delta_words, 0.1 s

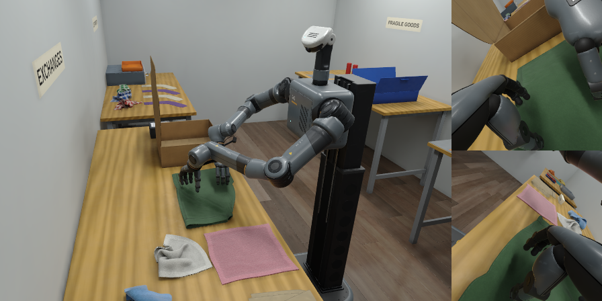R 0 800 1459, 1 100 -1, 16 -1 -99, 69, tips 17 4 124, 27 89 125, 6 90 124, -16 90 121. L -140 796 1379, 2 100 0, 52 -1 -85, 69, tips 17 -4 124, 27 -90 125, 6 -90 124, -17 -91 121. Base. Camera 860, 1 41 91, 100 -1 0

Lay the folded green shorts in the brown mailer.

R down 4 near 2 ccw 1 open 1t500500500i500500500m500500500r500500500 L left 16 down 7 away 14 cw 8 open 1t500500500i500500500m500500500r499499500 B500500500
